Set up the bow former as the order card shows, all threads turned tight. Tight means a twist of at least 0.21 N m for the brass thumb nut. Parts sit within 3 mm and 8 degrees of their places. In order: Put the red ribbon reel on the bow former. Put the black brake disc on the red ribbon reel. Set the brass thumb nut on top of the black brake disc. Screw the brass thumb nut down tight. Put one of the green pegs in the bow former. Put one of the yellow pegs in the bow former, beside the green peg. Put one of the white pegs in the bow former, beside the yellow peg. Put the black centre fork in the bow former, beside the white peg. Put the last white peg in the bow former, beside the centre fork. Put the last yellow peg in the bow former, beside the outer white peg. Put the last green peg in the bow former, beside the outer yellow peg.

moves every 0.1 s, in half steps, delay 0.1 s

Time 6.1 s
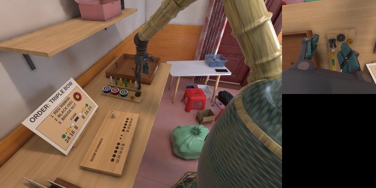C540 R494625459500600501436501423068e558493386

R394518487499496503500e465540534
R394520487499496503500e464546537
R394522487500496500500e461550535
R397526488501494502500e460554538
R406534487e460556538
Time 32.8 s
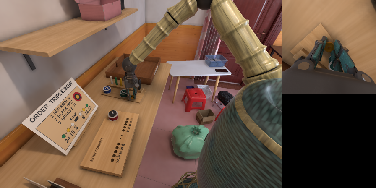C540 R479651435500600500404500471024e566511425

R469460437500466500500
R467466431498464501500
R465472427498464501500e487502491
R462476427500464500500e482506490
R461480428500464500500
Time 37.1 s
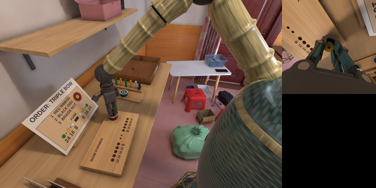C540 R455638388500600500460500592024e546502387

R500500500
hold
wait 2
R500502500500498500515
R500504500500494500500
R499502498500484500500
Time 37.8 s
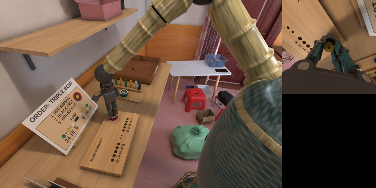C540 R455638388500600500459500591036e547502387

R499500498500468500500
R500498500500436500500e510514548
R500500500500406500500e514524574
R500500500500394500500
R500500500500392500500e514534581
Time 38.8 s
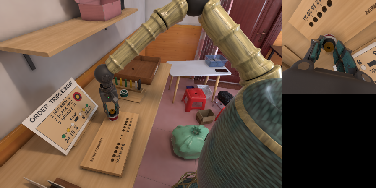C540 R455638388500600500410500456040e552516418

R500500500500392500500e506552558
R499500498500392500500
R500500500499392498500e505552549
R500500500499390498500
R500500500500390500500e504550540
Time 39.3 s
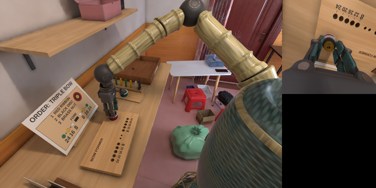C540 R455638388500600500492500400040e554530433

R501500497500392500500
R502500499500392500500e503548534
R499500498500394500500
R500500500498394501500e502542525
R500498500500396500500e505542526
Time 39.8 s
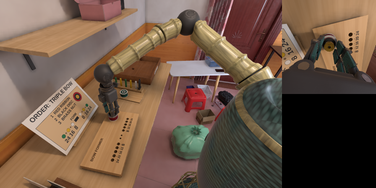C540 R455637388500600500581500441040e555542443

R500500500500398500500
R499500498500396500500e499536517
R499500498500396500492
R500500500500396500500e501536516
R501500502500398500477
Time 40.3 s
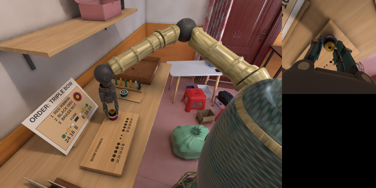C540 R455637388500600500594500535035e555553448

R500500500500426500500e499526510
R497500499500470500500
R497500499500504500500
R497500499500522500500
R497500499500550500500e501484494
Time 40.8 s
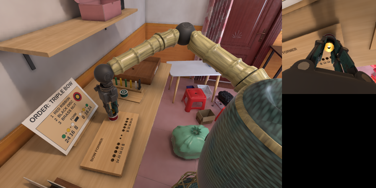C540 R455637388500600500574500568025e555558450

R497500499500582500500e500474488
R499500498500602500500e500466486
R499500498503608501500e499464484
R499500498503608501500
R497500499500606500500e499460479
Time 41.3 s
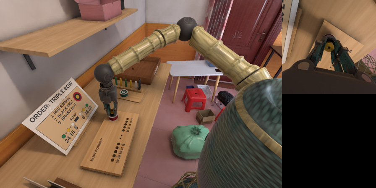C540 R455637388500600500598500482025e555549446

R497500499500604500500e499464479
R497500499500604500500e498460475
R497500499502606499500e497458473
R497500499502606499500
R497500499500606500500e496454467
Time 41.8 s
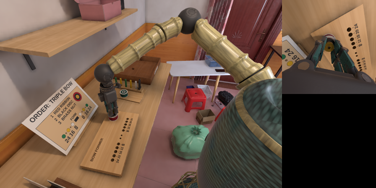C540 R455638388500600500548499412025e555540441

R499500498503606501500e496456464
R499500498503606501500
R497500499500604500500e494452457
R497500499500604500500e492454455
R499500498500606500500e494452449
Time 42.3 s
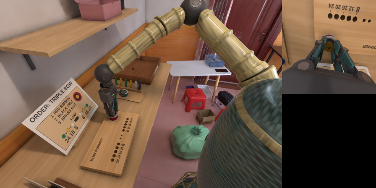C540 R455638388500600499444499417025e554525429

R499500498502606499500e492452443
R499500498502604499500
R499500498502604499500e489454435
R499500498502604499500
R499500498502606499500e487458428
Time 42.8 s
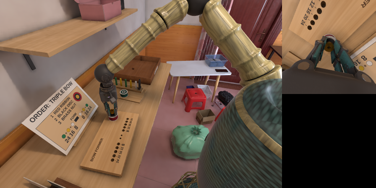C540 R455638388500600499400500492024e552515417

R499500498502604499500
R499500498502604499500e485464422
R499500498502604499500
R499500498502590499500e485476429
R499500498502568499500
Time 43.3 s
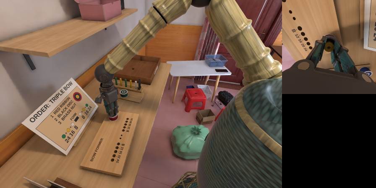C540 R455638388499600499438500578024e548505396

R499500498502542499500
R499500498502518499500
hold
hold
R500500500500500500500
hold
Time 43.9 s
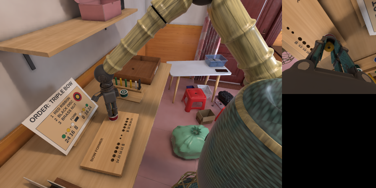C540 R455638388500600500461500592024e546503388

hold
hold
R499500498500496500515
R499500498500490500500
R500500500500482500500
R501498502500468500500
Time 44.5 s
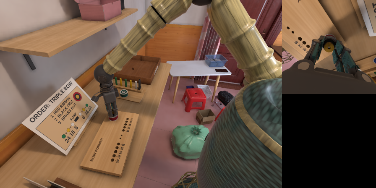C540 R455638388500600500457500590040e547503389

R500500500500436500500e509514551
R499500498500406500500
R500500500498394501500e515532583
R500500500500390500500e516540587
R500500500500390500500
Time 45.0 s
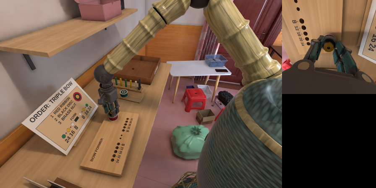C540 R455638388500600500411500545040e549507403

R500500500499392498500e512544573
R500500500499392498500
R500500500498390501500e510550567
R500500500498390501500
R500502500500392500500e508552557
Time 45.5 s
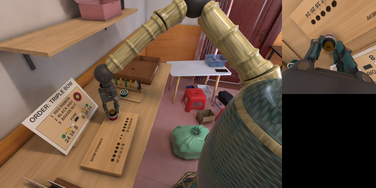C540 R455637388500600500416500446040e553520423

R499500498500392500500
R499500498500390500500e504552547
R500500500500390500500
R502502499500390500500e505550542
R501500497499390498500
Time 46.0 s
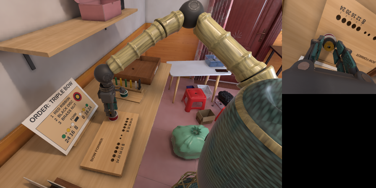C540 R455638388500600500514500401040e555536438

R499500498499392498500e501548531
R499500498500394500500
R500500500500394500500e503542527
R500500500500396500500
R500502500500396500500e501540521
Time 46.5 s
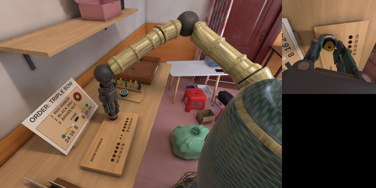C540 R455637388500600500587500451040e555546444

R501500497500394500500
R502500499500396500492e502536518
R500500500499396498500
R498500501499396498481e500536514
R500500500500424500500
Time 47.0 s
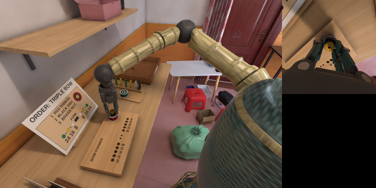C540 R455638388500600500589500546032e555555449

hold
R499500498500504500500
R499500498500524500500
R499500498500550500500e500488496
R499500498500582500500
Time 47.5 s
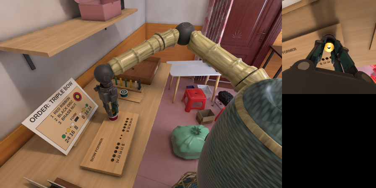C540 R455638388501600500577499564025e555557450

R499500498501600502500e501468487
R499500498501604502500e500468486
R499500498500606500500e499466484
R499500498500606500500e497464481
R499500498500606500500
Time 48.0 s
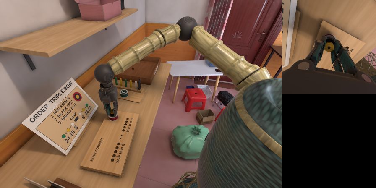C540 R455638388500600500597500475025e555548446

R499500498500606500500e498458475
R499500498502606499500e495462474
R499500498502604499500
R499500498500604500500e497456469
R499500498500606500500e497458469
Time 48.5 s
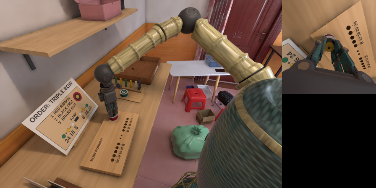C540 R455638388500600500541500409025e555538440

R499500498500606500500
R499500498502606499500e495454458
R499500498502606499500
R499500498500606500500e492452450
R499500498502604499500e491454449
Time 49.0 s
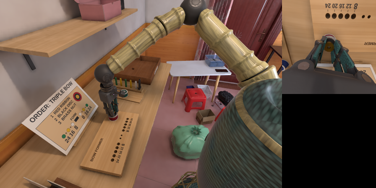C540 R455638388500600499445499417025e554526430

R499500498502604499500
R499500498502606499500e491454437
R499500498502606499500
R499500498502604499500e488458429
R499500498502606499500
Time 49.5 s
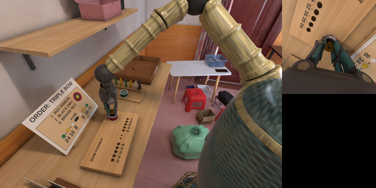C540 R455638388500600499400500501025e551514414

R499500498502606499500e485464422
R499500498502606499500
R499500498502592499500e485474429
R499500498502568499500
R499500498502542499500
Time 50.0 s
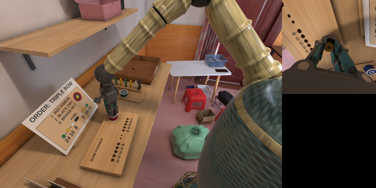C540 R455638388500600500444500583025e548504394

hold
hold
R500500500500500500500
hold
hold
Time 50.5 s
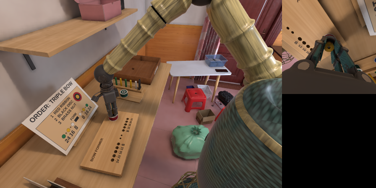C540 R455638388500600500461500592025e547503389

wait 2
R500500500500496500515
R499500498500492500500
R500500500500484500500
R500500500500470500500
R500500500500440500500e510514548
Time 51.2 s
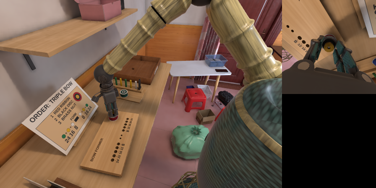C540 R455638388500600500452500588040e547504392

R500500500500412500500
R501500502498400501500e516530577
R502500499498398501500
R500500500500398500500e513538575
R500500500500398500500
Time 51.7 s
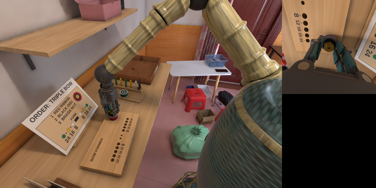C540 R455638388500600500405500531040e550510407

R498500501500398500500e510544567
R499500498500398500500
R499500498500400500500e509548558
R499500498499400498500
R500500500499400498500e506548551
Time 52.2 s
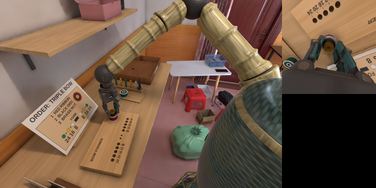C540 R455638388499600501421500439040e553522425

R500500500498398501500
R502502499498398501500e506546543
R500500500500398500500e503548538
R500500500500398500500
R500500500500398500500e501544531
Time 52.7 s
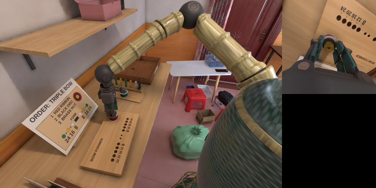C540 R455638388500600500505500400040e554535437

R501500497500398500500
R499502498500400500500e500544526
R500500500500400500500
R500500500500398500500e501538521
R502498499500398500500
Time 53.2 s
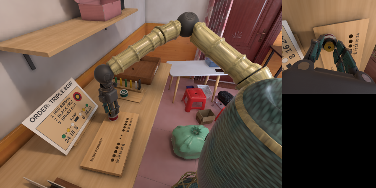C540 R455638388500600500585500447040e555546445

R499502498500398500500e499538517
R500500500500398500500
R500500500500398500492e501536516
R500498500500398500500
R501502497499406498476e498532511
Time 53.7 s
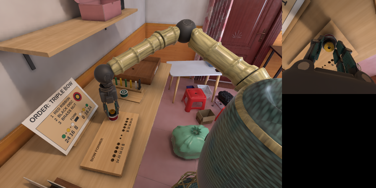C540 R455638388500600500592500540040e555555449

R499500498500442500500
R499502498500484500500
R499502498500514500500
R499500498500534500500
R499500498500564500500e501484494
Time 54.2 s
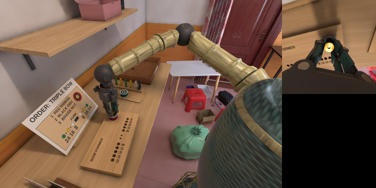C540 R455638388501600500569499573025e555559450

R499500498500592500500
R499500498501604502500e501468487
R499500498501606502500e501470487
R499500498500606500500
R499500498500608500500e500462481
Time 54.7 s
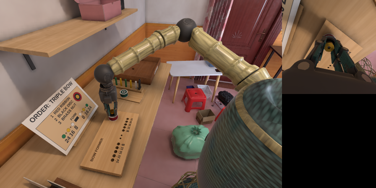C540 R455638388500600500600500500025e555552448

R499500498501606502500e500464481
R499500498500606500500e499462479
R499500498500606500500e497456473
R499500498502606499500e496456472
R499500498502608499500
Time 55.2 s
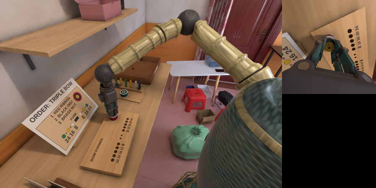C540 R455638388500600499545499411025e555539441

R499500498502608499500e496454464
R499500498502606499500
R499500498502606499500e495454458
R499500498503606501500
R499500498503606501500e492452450
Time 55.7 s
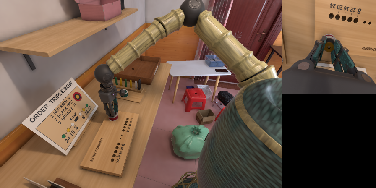C540 R455638388500600499457499410025e554529432

R499500498502606499500
R499500498502606499500e491452442
R499500498502606499500
R499500498502606499500e489454431
R499500498502606499500
